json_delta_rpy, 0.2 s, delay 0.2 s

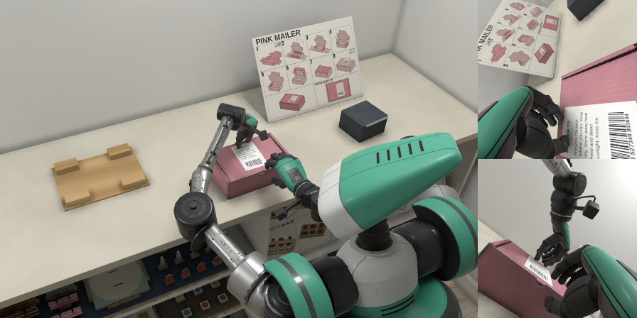R 556 -2 889, 75 -1 -66, 66 6 75, 26, tips 15 26 125, 21 67 125, 5 67 125, -13 67 122, -27 70 109. L 717 15 891, 21 8 -97, -52 85 -4, 23, tips 15 -29 124, 21 -67 125, 4 -66 125, -13 -68 122, -27 -70 109. Base. Camera -356 577 1890, 67 -34 -66, -44 -90 2

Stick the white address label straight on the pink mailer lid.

{"right": {"position": {"x": 6.1, "y": -2.1, "z": -15.7}, "rotation": {"roll": 1.4, "pitch": 3.2, "yaw": 0.7}}, "left": {"position": {"x": -8.8, "y": -0.2, "z": -0.1}, "grip": 0.23, "thumb": {"thumb_x": -0.1, "thumb_y": 1.4, "thumb_z": 0.2}, "middle": {"middle_x": 0.0, "middle_y": -1.1, "middle_z": 0.0}}}
